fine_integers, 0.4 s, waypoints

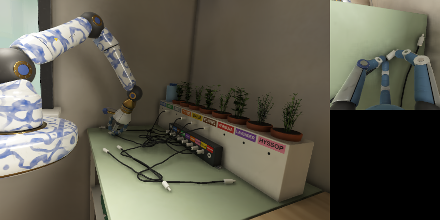R 407 280 17, -26 42 -87, 56 80 22, 18, tips 0 -7 147, 31 18 147, -7 6 147. Base. Camera 214 -677 321, 44 88 -17, 90 -43 8
40671,27955,1741,-7433,-26136,-4789,1845,0,-700,14677,3088,1760,14659,-725,555,14668,0,0,0

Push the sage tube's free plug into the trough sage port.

40774,28004,2140,-7664,-26044,-4833,362,0,27,14326,3102,1758,14653,338,-324,13985,-7,2,3
